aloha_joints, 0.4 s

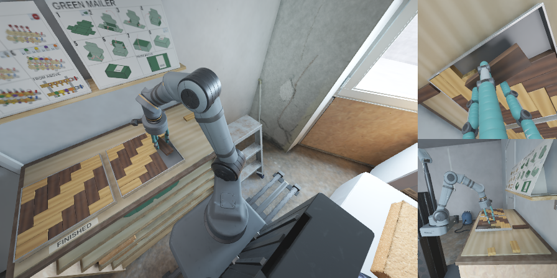R joints 44 -66 16 107 -19 51 95, 544 27 88, 23 3 -97, -96 -13 -24, 52. Torso joints 678. Base. Camera 2 121 659, 52 -41 -75, -62 -79 0
[0.761, -1.160, 0.273, 1.870, -0.329, 0.899, 1.653, 0.41, 0.678, 0.000, 0.000, 0.000]

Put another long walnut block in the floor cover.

[0.758, -1.228, 0.296, 1.910, -0.382, 0.850, 1.927, 0.33, 0.678, 0.000, 0.000, 0.000]
